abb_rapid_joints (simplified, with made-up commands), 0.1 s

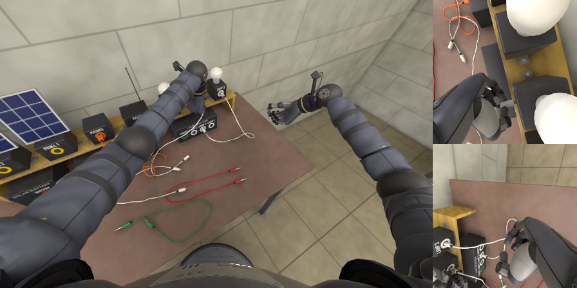R joints 47 41 -38 75 83 -69 105, 652 -208 187, 21 94 -25, 27 -30 -91, 7, tips 17 31 106, 18 63 108, 7 44 74, -10 40 66, -21 39 60. L joints 64 -2 -40 44 27 -90 170, 732 68 154, 64 -33 -69, 48 -53 70, 1, tips 15 -35 106, 19 -56 108, 6 -46 62, -11 -44 56, -22 -42 51. Torso joints 772. Base. Head 0 53. Camera 124 -1 655, 61 0 -80, 0 -100 0
T_ROB_R: MoveAbsJ [47.0,40.8,-37.8,75.5,82.9,-69.3,105.0], v10, fine, tool0;
T_ROB_R: g_MoveTo 7.2;
T_ROB_R: Set_thumb [17.4,30.9,105.9];
T_ROB_R: Set_index [17.8,62.5,107.7];
T_ROB_R: Set_middle [6.7,43.6,73.8];
T_ROB_R: Set_ring [-9.8,40.0,66.0];
T_ROB_R: Set_little [-21.1,38.8,59.5];
T_ROB_L: MoveAbsJ [64.1,-1.6,-40.2,44.4,26.5,-90.2,169.7], v10, fine, tool0;
T_ROB_L: g_MoveTo 0.9;
T_ROB_L: Set_thumb [14.9,-34.7,106.1];
T_ROB_L: Set_index [18.7,-55.7,107.8];
T_ROB_L: Set_middle [6.2,-45.6,62.3];
T_ROB_L: Set_ring [-10.6,-43.6,56.0];
T_ROB_L: Set_little [-22.4,-42.1,50.9];
Set_torso [771.6];
Set_base [0.0,0.0,0.0];
Set_head [0.0,52.7];

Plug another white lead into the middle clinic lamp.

T_ROB_R: MoveAbsJ [47.0,40.6,-37.9,75.3,82.9,-69.3,105.0], v10, fine, tool0;
T_ROB_R: g_MoveTo 7.4;
T_ROB_R: Set_thumb [17.5,30.8,105.9];
T_ROB_R: Set_index [17.7,62.3,107.6];
T_ROB_R: Set_middle [6.6,43.7,73.3];
T_ROB_R: Set_ring [-9.8,39.9,66.0];
T_ROB_R: Set_little [-20.7,38.6,59.8];
T_ROB_L: MoveAbsJ [64.3,-1.7,-40.2,43.7,26.5,-89.8,169.4], v30, fine, tool0;
T_ROB_L: g_MoveTo 0.0;
T_ROB_L: Set_thumb [19.9,-56.7,92.1];
T_ROB_L: Set_index [22.8,-35.7,92.8];
T_ROB_L: Set_middle [6.2,-45.1,61.6];
T_ROB_L: Set_ring [-10.2,-43.7,55.2];
T_ROB_L: Set_little [-22.0,-42.1,50.9];
